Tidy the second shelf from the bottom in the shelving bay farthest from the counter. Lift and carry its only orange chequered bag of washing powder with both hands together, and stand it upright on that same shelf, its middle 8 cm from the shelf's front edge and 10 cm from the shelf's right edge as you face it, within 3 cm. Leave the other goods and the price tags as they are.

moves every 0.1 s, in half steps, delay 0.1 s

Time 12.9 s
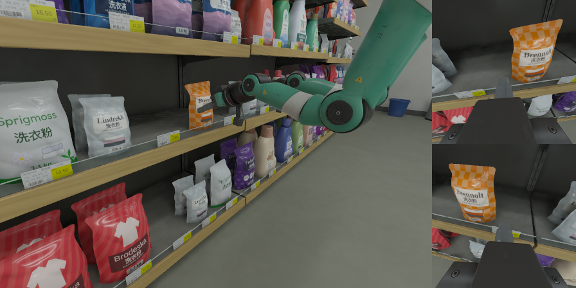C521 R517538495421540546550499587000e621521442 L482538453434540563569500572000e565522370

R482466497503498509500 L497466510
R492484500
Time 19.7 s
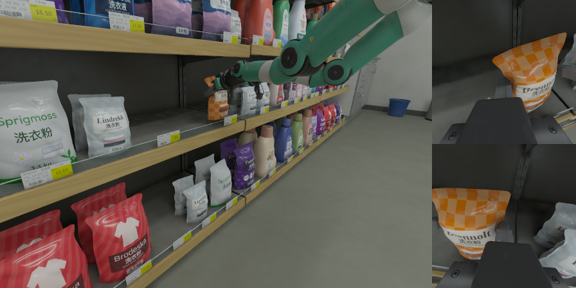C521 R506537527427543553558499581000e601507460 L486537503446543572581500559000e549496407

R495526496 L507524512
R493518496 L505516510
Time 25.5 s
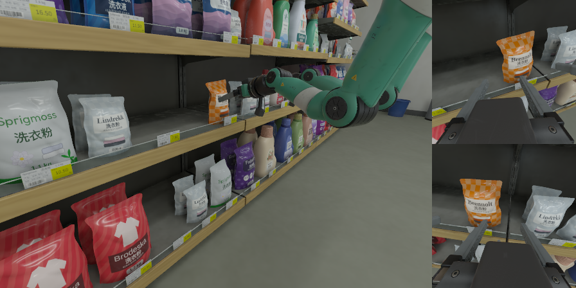C521 R537535512424536554558499582080e631524441 L508535476445536575581502558080e569521375

hold
hold
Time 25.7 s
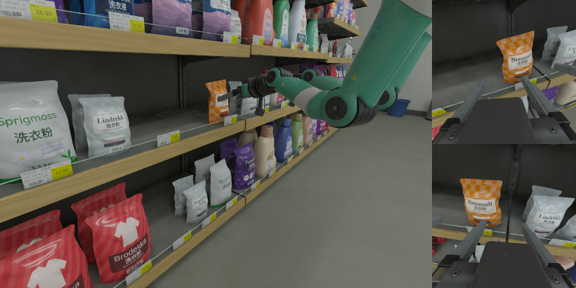C521 R537535512424536554558499582080e631523441 L508535476445536575581502558080e569521375

hold
hold
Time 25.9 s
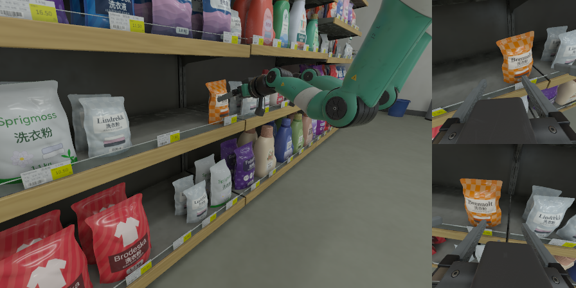C521 R537535512424536554558499582080e631523441 L508535476445536575581502558080e569521375

hold
hold
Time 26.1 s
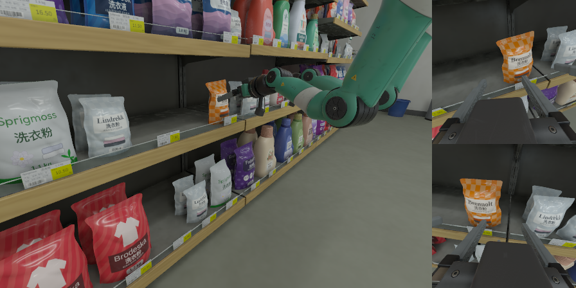C521 R537535512424536554558499582080e631523441 L508535476445536575581502558080e569521375

hold
hold
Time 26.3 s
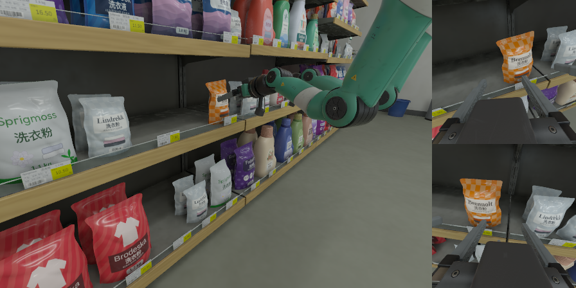C521 R537535512424536554558499582080e631523441 L508535476445536575581502558080e569521375

hold
hold
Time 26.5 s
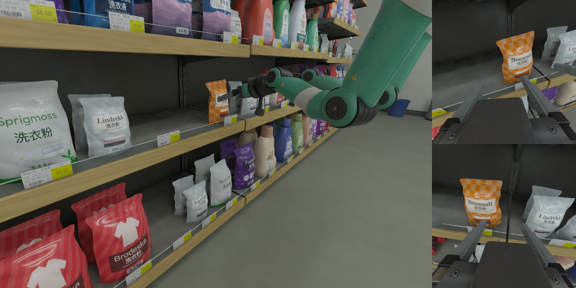C521 R537535512424536554558499582080e631523441 L508535476445536575581502558080e569521375

done
